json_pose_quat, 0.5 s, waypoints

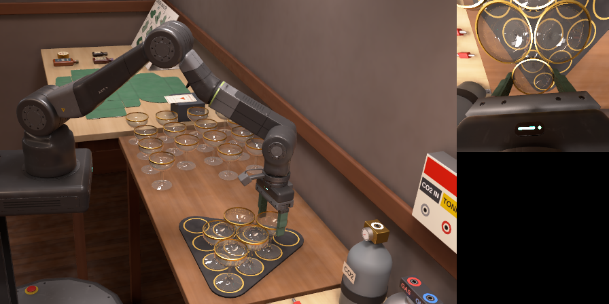R 647 -337 102, 0 0 -100, -29 96 0, 81. Base. Camera 288 -1489 908, 18 87 -45, 98 -17 6
{"arm": {"position": [0.647, -0.337, 0.102], "rotation": [0.002, -0.148, 0.989, 0.000], "gripper": 0.081}, "base": [0.000, 0.000, 0.000]}

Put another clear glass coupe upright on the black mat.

{"arm": {"position": [0.647, -0.338, 0.107], "rotation": [-0.001, -0.148, 0.989, -0.002], "gripper": 0.096}}
